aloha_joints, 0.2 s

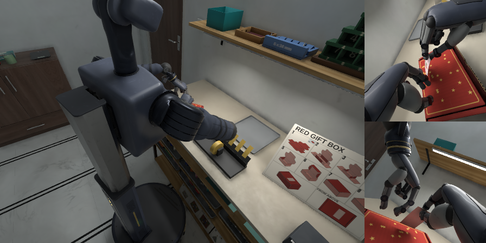R joints 52 10 -105 98 -45 -83 108, 508 109 150, 78 26 -57, 57 9 82, 0, tips 15 43 123, 17 52 125, 6 45 63, -10 43 56, -22 41 51. L joints 46 51 -56 99 79 -57 -25, 526 185 119, 0 0 -100, -49 87 0, 20, tips 15 -29 124, 24 -64 125, 6 -64 125, -10 -40 66, -21 -39 59. Torso joints 780. Base. Camera -228 -477 807, 57 48 -67, 67 -75 2
[0.810, 0.884, -0.986, 1.729, 1.372, -0.995, -0.433, 0.21, 0.015, -0.029, 0.124, 0.024, -0.064, 0.125, 0.006, -0.064, 0.125, -0.010, -0.040, 0.066, -0.021, -0.039, 0.059, 0.916, 0.179, -1.832, 1.717, -0.777, -1.452, 1.881, 0.00, 0.015, 0.043, 0.123, 0.017, 0.052, 0.125, 0.006, 0.045, 0.063, -0.010, 0.043, 0.056, -0.022, 0.041, 0.051, 0.780, 0.000, 0.000, 0.000]

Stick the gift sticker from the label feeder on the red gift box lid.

[0.808, 0.885, -0.985, 1.731, 1.366, -0.992, -0.423, 0.21, 0.015, -0.029, 0.124, 0.024, -0.064, 0.125, 0.006, -0.064, 0.126, -0.010, -0.040, 0.066, -0.021, -0.039, 0.060, 0.909, 0.169, -1.840, 1.689, -0.800, -1.454, 1.891, 0.00, 0.019, 0.062, 0.114, 0.023, 0.026, 0.110, 0.006, 0.045, 0.063, -0.010, 0.043, 0.056, -0.021, 0.041, 0.052, 0.780, 0.000, 0.000, 0.000]
